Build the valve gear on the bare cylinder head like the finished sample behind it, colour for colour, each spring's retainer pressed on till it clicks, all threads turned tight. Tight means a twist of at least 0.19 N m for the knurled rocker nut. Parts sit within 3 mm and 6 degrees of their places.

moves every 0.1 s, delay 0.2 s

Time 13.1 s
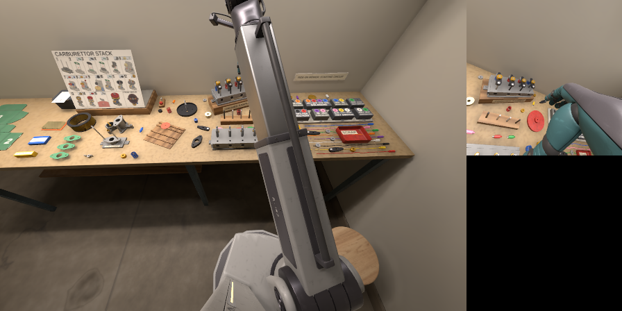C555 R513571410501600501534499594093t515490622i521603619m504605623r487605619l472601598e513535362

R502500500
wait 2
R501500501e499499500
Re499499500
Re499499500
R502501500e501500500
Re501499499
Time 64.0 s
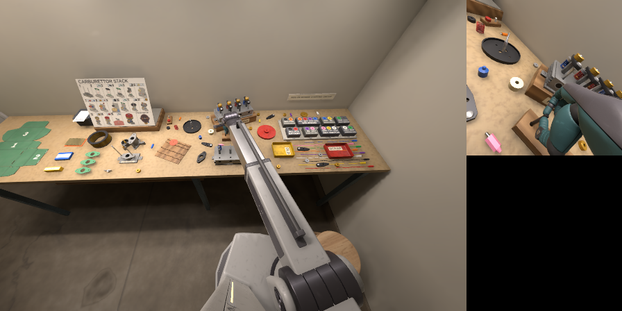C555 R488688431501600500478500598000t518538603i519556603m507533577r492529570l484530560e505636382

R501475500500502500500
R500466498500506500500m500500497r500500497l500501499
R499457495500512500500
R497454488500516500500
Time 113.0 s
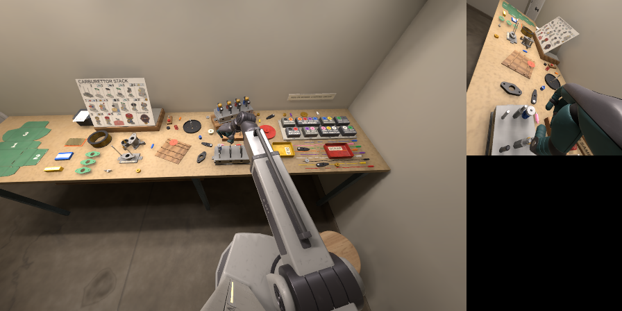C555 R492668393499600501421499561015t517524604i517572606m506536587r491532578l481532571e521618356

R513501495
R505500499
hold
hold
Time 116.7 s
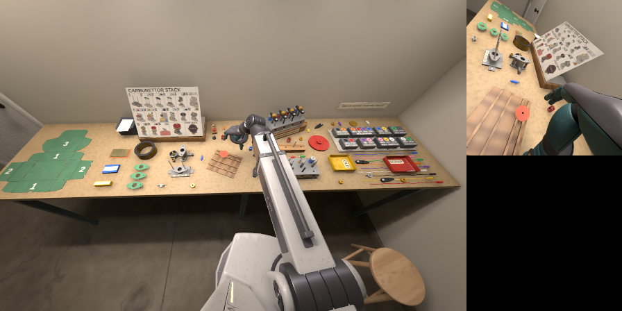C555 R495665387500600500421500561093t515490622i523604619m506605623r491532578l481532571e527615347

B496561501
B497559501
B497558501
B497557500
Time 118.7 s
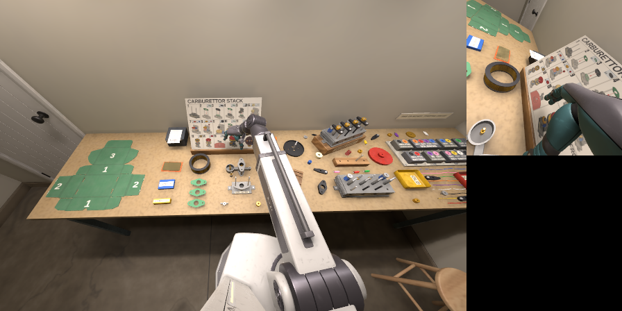C555 R500666391500600500421500561093t515490622i523604619m506605623r491532578l481532571e530617352

hold
hold
R511495499500503500500t500504500i500497501m500496500
R524491498500506500500t500507500i500494502m500493500
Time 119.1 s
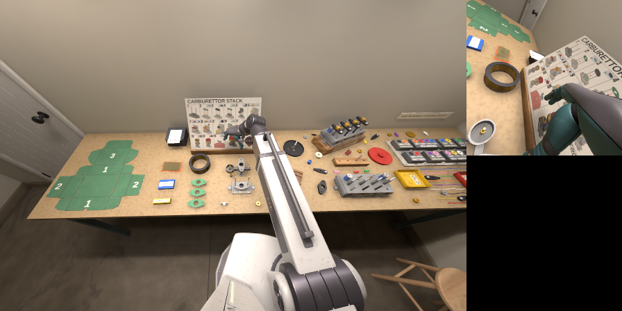C555 R500666391500600500421500561093t515490622i523604619m506605623r491532578l481532571e529617353

R538494496500509500500t500510500i500492502m500490500
R548498495500512500500t500510500i500490502m500490500
R553499496500513500500t500511500i500491502m500489500
R555500496500513500500t499511500i500493501m500489500
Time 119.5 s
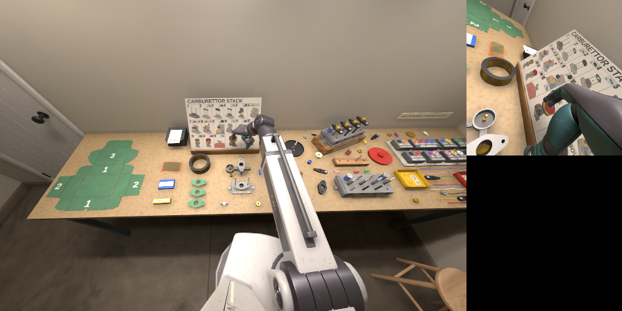C555 R512664390500600500428499569083t516499622i523596621m506596623r491532578l481532571e536615349

R555500497500514500500t499510500i500492501m501489500
R555500497500514499500t500508500i500491500m501489500
R555500498499514499500t500506500m500495500
R555500498499514499500t500505500i500495500m500496500
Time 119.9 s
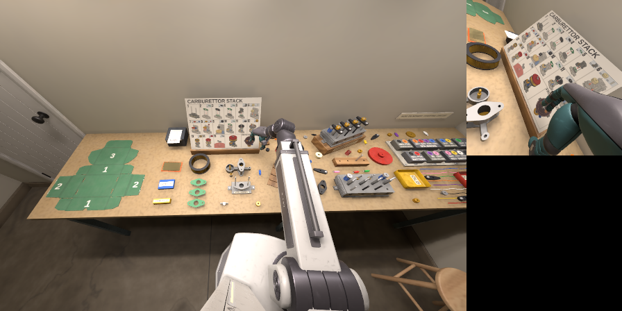C555 R536664388499600501444499583058t515511622i523586623m506582623r491532578l481532571e552615343

R555500499500514499500t500502500i500499500m500499500
R557500500500514499500t501508498i500491500m500491498r501499498l501500499
R556500500500514499500t500497500i500498500m500499500r500500499l501501500
R556500501500514499500t500498500i500498500
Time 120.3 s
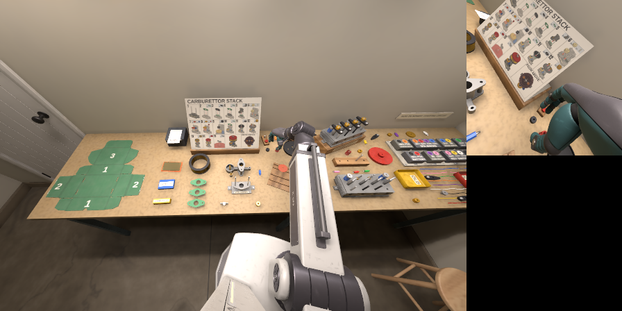C555 R560664387499600500463499593046t515517622i523580623m507577623r491532578l481532571e567615338

R556500501500514500500t500502500i500497500m500500501
R556500502500513499500t502524494i499487498m499489497r500499497l501499498
R556501503500514499500t500500501i500501500m500501500r500499500l500500501
R556501504500514499500t499495501
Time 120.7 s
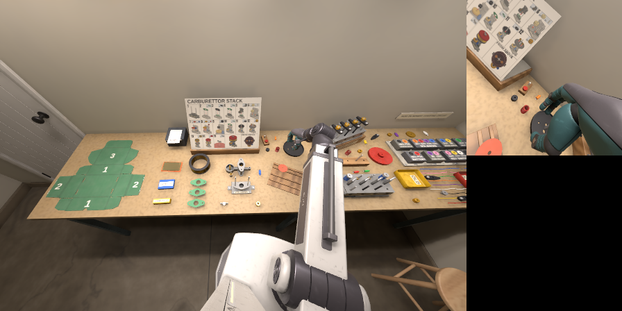C555 R581664387499600501480499598043t515517622i523575623m506575623r491532578l482532570e583615337

R556500504499514499500i501507501r500500501
R555500504499514499500
R555500505500514499500
R556500506500514499500l501500500
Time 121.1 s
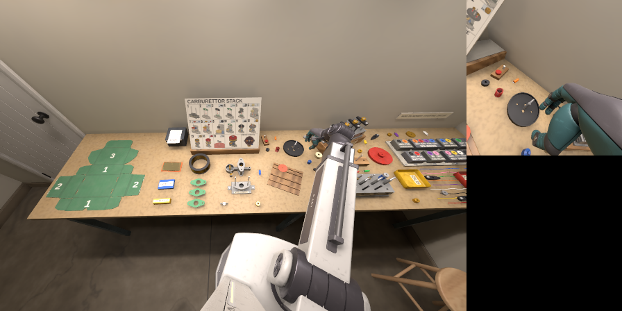C555 R605664388499600500501500600040t515521622i523576623m506575623r491531578l481532571e598615338

R556500506500514499500
R555501506500514499500
R555501507500514499500
R555500509500514499500
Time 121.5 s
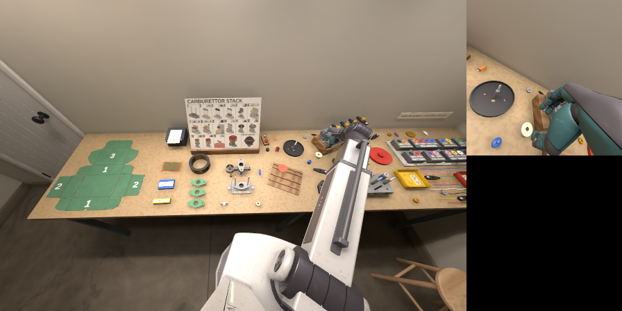C555 R632664390500600500525500597041t515519622i524576623m506576623r491531579l482532570e614615341

R554501509500514500500
R554503509500514500500
R554508509500514499500
R552513510500514499500
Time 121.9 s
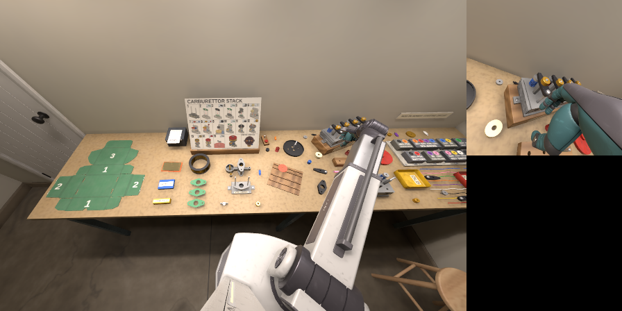C555 R656664393499600501545500589041t515519622i524576623m506576623r491531579l482532570e630615346

R548521510500514499500
R543530509500514499500
R532539507500514499500
R521545506500513499500
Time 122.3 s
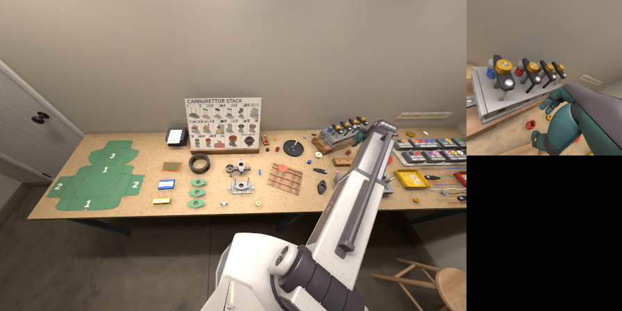C555 R678672397499600501563500578041t515519622i524576623m506576623r491531579l482532570e646620353

R510540504500508499500
R502529502499504499500
R499516501
hold
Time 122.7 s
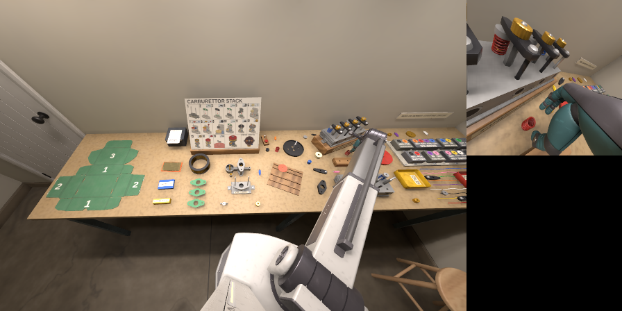C555 R686689398500600501574500567041t515519622i524576623m506576623r491531579l482532570e652635358

hold
hold
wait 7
R499503502t500503500i500496500m500497500
R498507504t500505500i500494500m500495500
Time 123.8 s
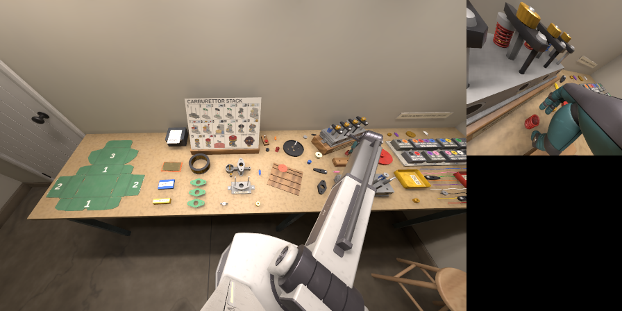C555 R686691399500600500575500567041t515519622i524576623m506576623r491531579l482532570e651638359

R499511504i500494500m500495500
R500513502t500504500i500494500m500495500
R500512501t500503500i500494500m500495500
R500508500t500503500i500494500m500495500
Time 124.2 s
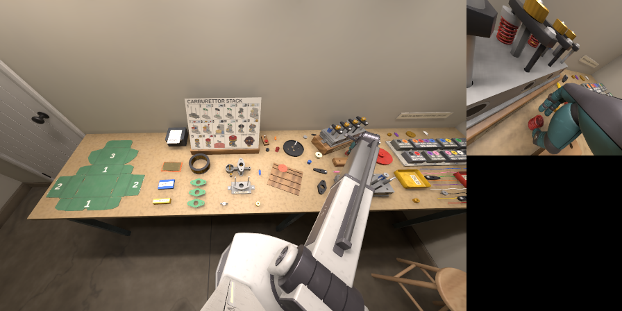C555 R686695400500600500575500567031t515524622i524570623m506571623r491531579l482532570e651641360

R500504500t500504500i500494499m500495500
R500501500t500504500i500494499m500495500
Rt500504500m500495500
Rt500499500i499500500m500495500
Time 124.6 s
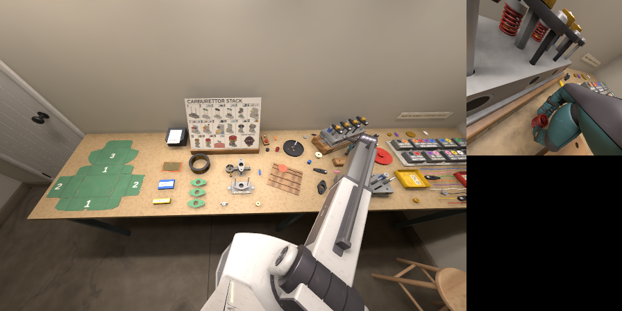C555 R685698400500600500575500567021t515528622i524562623m506565623r491531579l482532570e651644360

Rt501506498m500498499r500500498l501500500
Rt501514495i499497499m500495497r500499496l501500497
Rl502499496
Rt500511497i500495499r500499496
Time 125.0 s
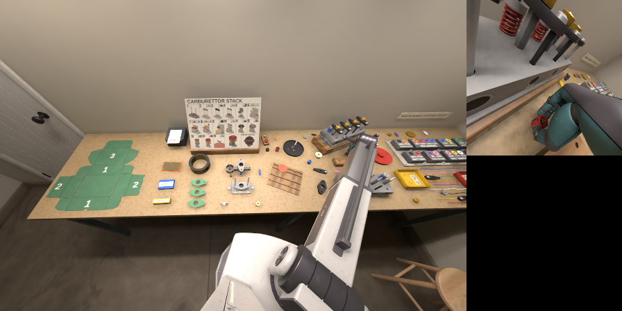C555 R685698400500600500575500567018t515529622i523562623m507563623r491531578l482532570e651644360

R500499500i499494499m499493497r500499496l502500496
R500493500r500499496l501499496
R500485500500498500500r500499496l501499496
R500476500501490500500t501511497r500499496l501499496
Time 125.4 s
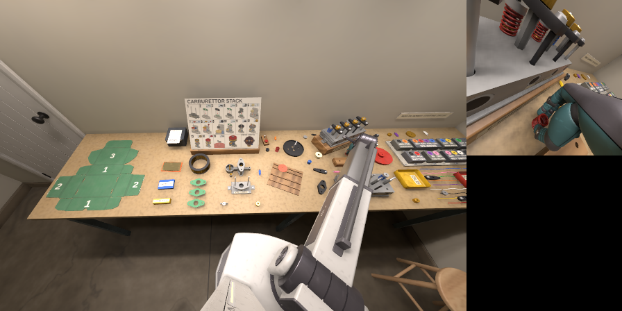C555 R685697400500600500575500567017t515530621i524561623m506563623r491530574l483531565e651644360

R500469498501481500500t501512496r500499496l501500497
R501461494500474500500t501513496m500493498r500499496l501500497
R501458489500469501500t501515495i499494498m500492497r500499496
R501458482500467501500t502517494i499493498m500491496r500500496l500501499
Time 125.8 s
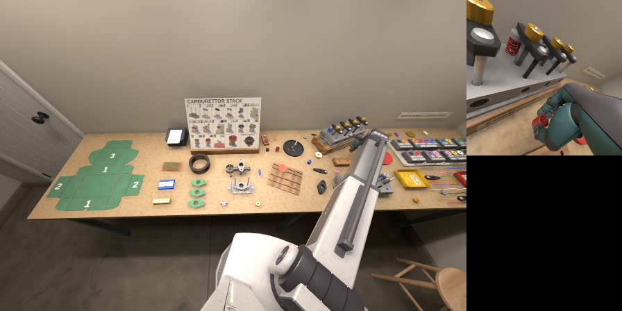C555 R685686399501600501560499580016t515530621i523560622m506563622r492528569l484530560e653635357

R502462475501467500500m500491496l500501499
R503471467501468501500r500500497l500501499
R503479460500467501500r500500497
R503487457500467501500
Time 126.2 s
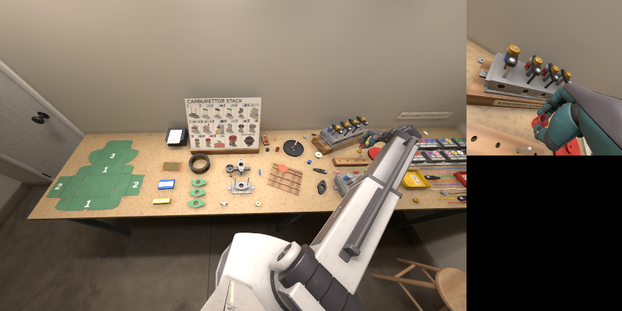C555 R686670392501600501521499598016t515530621i523560622m506562622r492528566l483531557e665620347

R502495455500467501500
R502500454500467501500
R503503454499467501500
R503508456499469501500
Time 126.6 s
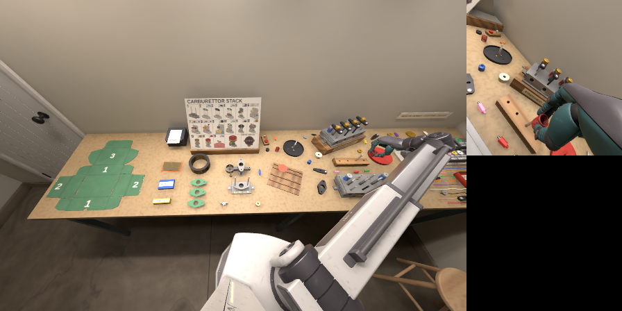C555 R687664370501600501465499594016t515530621i523560622m507562622r492528565l483531556e678615333

R502513460499471501500
R501518473499477501500
R501520486499485501500
R501513495499493500500
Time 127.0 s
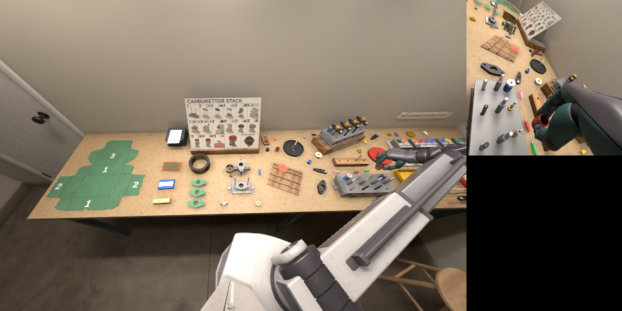C555 R688668352500600502428499569016t515530621i523560622m507562622r492528565l483531556e688617323

R500504499499498500500
hold
hold
hold
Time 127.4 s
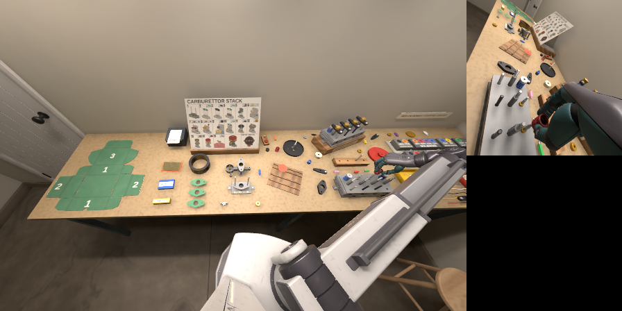C555 R688672350500600501421499562016t515530621i523560622m507562622r492528565l483531556e691622323

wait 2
R499501499
R498504497
R499512497
R500519499
R500522501
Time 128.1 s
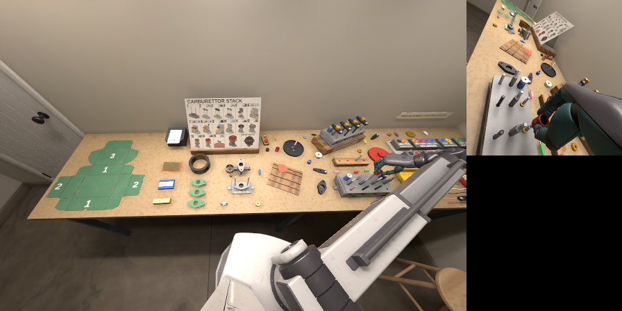C555 R688673349499600501422499562016t515530621i523560622m507562622r492528565l483531556e690623323

R500522501
R500516500
R500509500t501516495r500501498
R500506501
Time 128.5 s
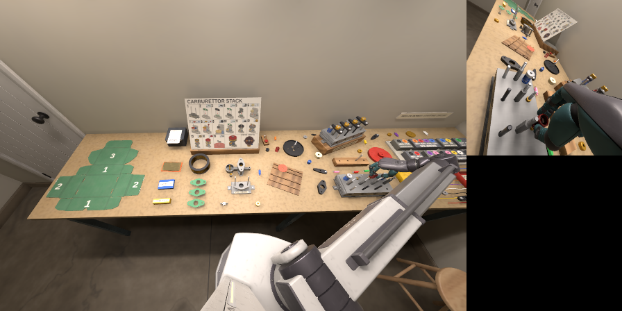C555 R688681349499600501422499562016t515530621i523560622m507562622r492528565l483531556e690631322

R500505501
R500503500
R500502500
hold
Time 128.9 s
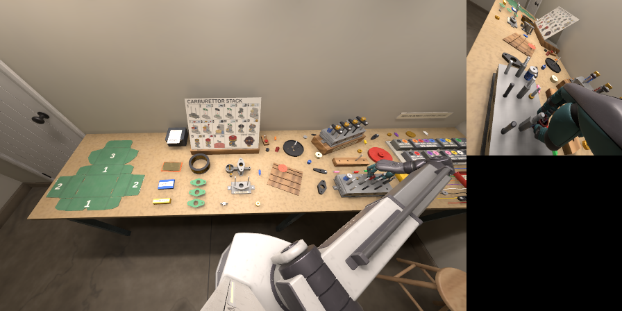C555 R688686349499600501422499562016t515530622i523560622m507562622r492529564l483531556e691634322

hold
Rt500512496i499495499m499493498
Rt500504499i500498500m500498499r500500499
Rt500499500i500501500m500501500r500500501
R500500501r499500500
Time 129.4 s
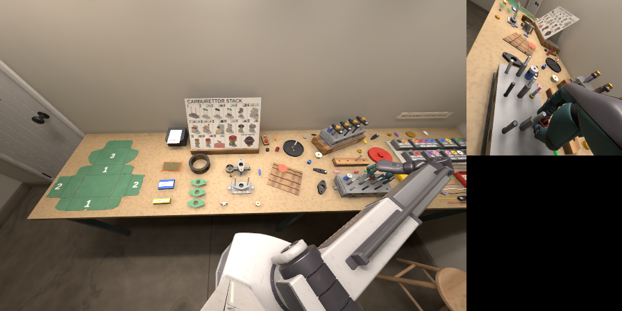C555 R688686349499600501422499562016t515530622i523560622m507563622r492529564l483531556e691634322

R500497501t500499500i500501500m500501500r500500499
R500491501i500501500r500500499
R499479501t500497500i500504500m500503500
R499471500t500495500i500506500m500505500r500500503l500499503
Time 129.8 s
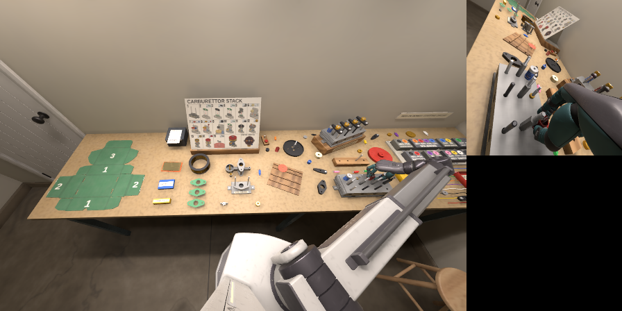C555 R688686349499600501422499562019t515528622i524562623m507564623r492529565l483531556e691634322

R500480500t500497500i500506500m500505500r499501507l499500505
Ri500505500r499501505l500501510
hold
Rr500502507l500501507
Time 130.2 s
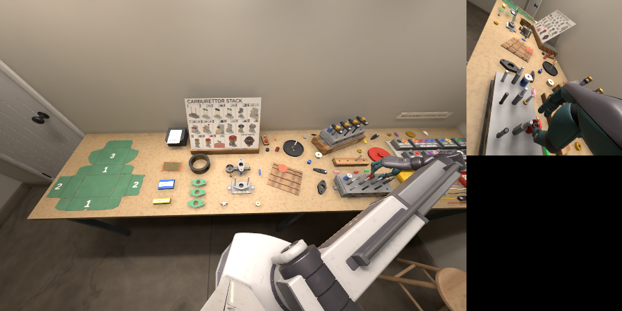C555 R688676349500600501422499562027t515525622i524566623m507568623r492529566l483531558e690625322

R500499501t500499500i500502500m500502500r500500505l500501506
R499493501t500495500i500505500m500505500r500501503
R497487502i500505500m500505500r500501502
R489484507t500496500i500504500
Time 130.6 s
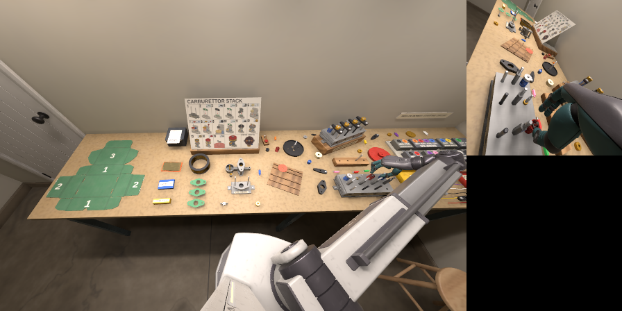C555 R688676349499600501422499562031t515525622i524570623m507570623r492531575l482531567e690625322

R479483512
R466487518
R458492523
R453496526
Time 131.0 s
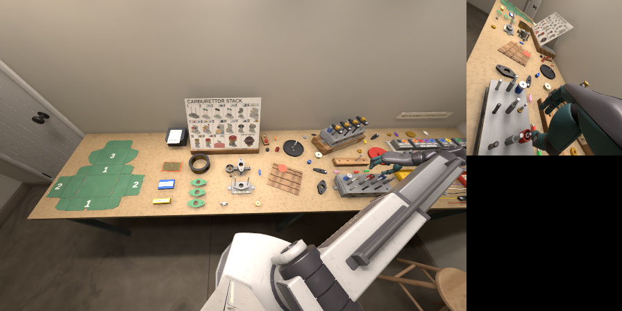C555 R683669351500600501422499562041t515520622i524576623m507576623r492532578l482532570e685620324

R452499525
R453500525
R454500525
R454500525500500500500
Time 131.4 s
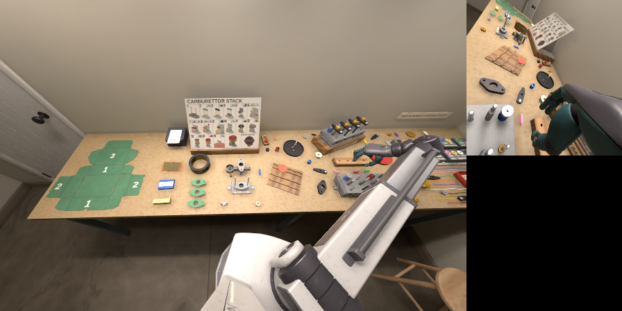C555 R663667362500600500422500562041t515519622i524576623m507576623r492532578l482532570e667618332

R453500524
R453500524
R453500525
R454500525
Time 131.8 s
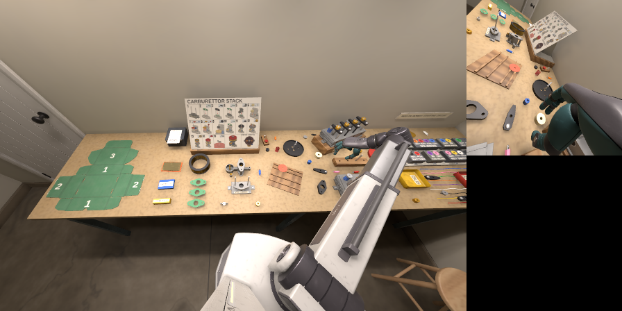C555 R645667371500600500422500562041t515519622i524576623m507576623r492532578l482532570e648617341

R454500525500500501500
R454500524
R454500524
R454501525500500500500
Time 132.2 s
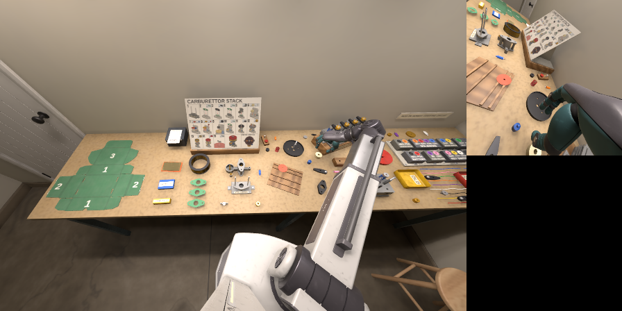C555 R623667382500600500422500562041t515519622i524576623m507576623r492532578l482532570e630617350

R454502525
R454505524
R454510524
R457517523
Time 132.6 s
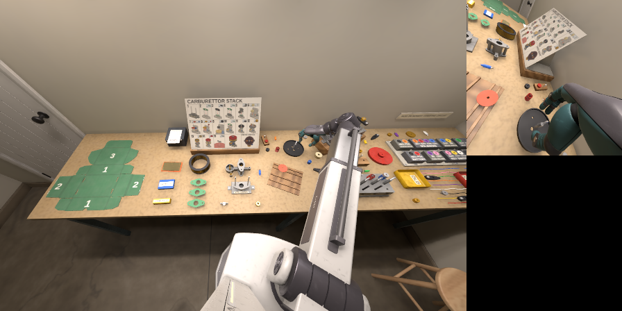C555 R600668394501600499422501562041t515519622i524576623m507576623r492532578l482532570e612618359

R461525521
R470535516
R480540512
R490536506
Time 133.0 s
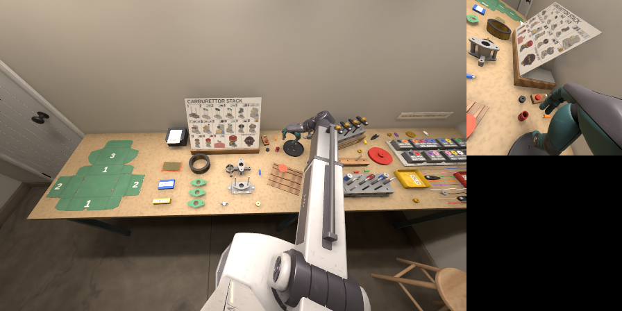C555 R581675404500600499421501562041t515519622i524576623m507576623r492532578l482532570e596624367

R498527502
R501516500
hold
hold
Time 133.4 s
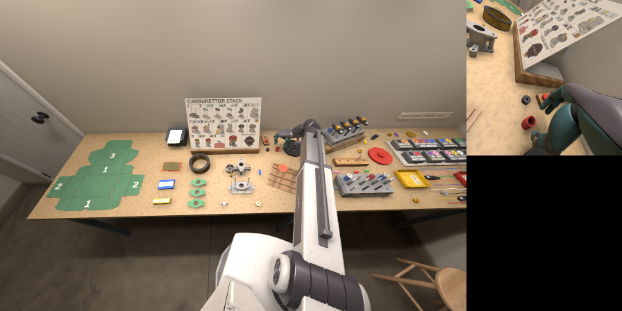C555 R575690407500600500421500562041t515519622i524576623m507576623r492532578l482532570e591637370

hold
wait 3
R499503498t500504500i500497500m500496500
R497506496t500506500i500495500m500495500
R497511496m500495500
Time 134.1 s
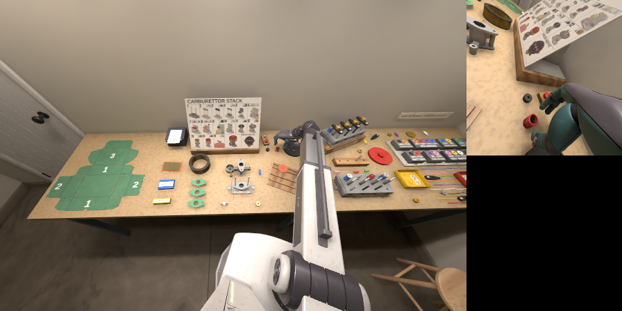C555 R575691407500600500421500562041t515519622i524576623m507576623r492532578l482532570e591638370

R498514497t500504500i500496500m500495500
R499512499t500503500i500496500m500495500
R500508500t500503500i500496500m500495500
Rt500504500i500495500m500495500
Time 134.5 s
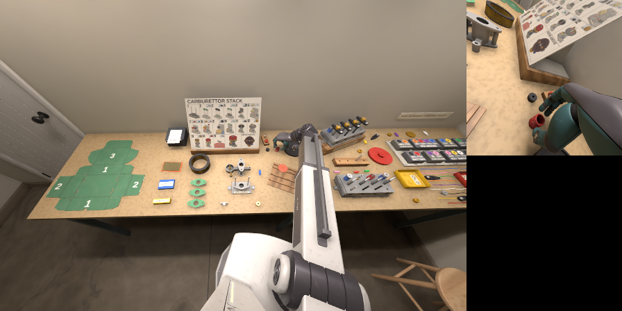C555 R574696406500600500421500562030t515525622i524571623m507570623r492532578l482532570e590642368

R501501500t500504500i500495500m500495500
R501500500t500504500i500495500m500495500
Rt500499500i500495499m500499500
Ri500495499
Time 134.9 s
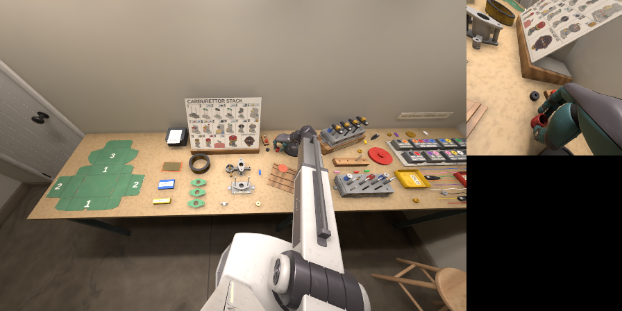C555 R573698406500600500421500562020t515529622i524565623m507564623r492532578l482532570e590644368

Rt500504499i500499500m500497499
Rt501513497i499498500m499493498r500499497l501500498
Rr500499496l501499496
Rt501514496i499494499m499493497r500499496l502499496
